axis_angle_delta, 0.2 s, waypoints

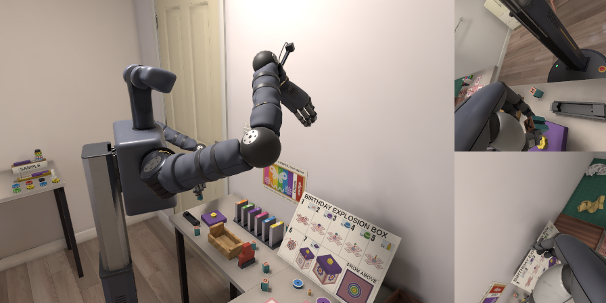R 540 -177 667, 41 61 -68, 54 -76 -36, 96, tips 15 -12 123, 21 106 124, 4 106 125, -13 107 122, -28 104 102. L 309 326 147, 16 -7 -99, 58 81 4, 8, tips 15 -30 124, 15 -62 125, 7 -45 63, -10 -43 56, -22 -41 51. Camera -42 -1082 919, 32 88 -35, 94 -35 -2

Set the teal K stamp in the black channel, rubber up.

right position: 0.0 0.0 0.0
left position: -1.5 0.8 -1.5; rotation: 0.00 0.01 -1.00 9.0; gripper: 0.0; thumb: 0.1 -1.6 -0.5; index: 0.3 1.6 -0.5; middle: 0.0 0.0 0.0; ring: 0.0 0.1 0.0; little: 0.1 0.1 0.0
